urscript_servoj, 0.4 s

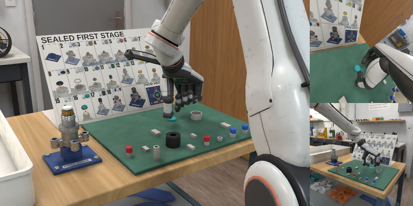R joints 21 24 99 -54 40 63, 651 -308 29, 1 0 -100, 46 -89 0, 19, tips 24 38 155, 24 95 156, 9 62 105, -14 57 94, -31 56 85. Torso joints 448. Base. Camera -97 340 406, 75 -57 -32, -61 -79 0
servoj([0.3732, 0.4265, 1.7282, -0.9453, 0.7045, 1.0962])
rq_move(219)
set_thumb([0.024, 0.038, 0.155])
set_index([0.024, 0.095, 0.156])
set_middle([0.009, 0.062, 0.105])
set_ring([-0.014, 0.057, 0.094])
set_little([-0.031, 0.056, 0.085])
set_torso([0.448])
set_base([0.000, 0.000, 0.0000])

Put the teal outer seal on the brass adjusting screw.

servoj([0.3608, 0.4577, 1.7255, -0.9748, 0.6899, 1.1482])
set_middle([0.009, 0.062, 0.106])
set_ring([-0.015, 0.057, 0.093])
set_little([-0.030, 0.056, 0.085])
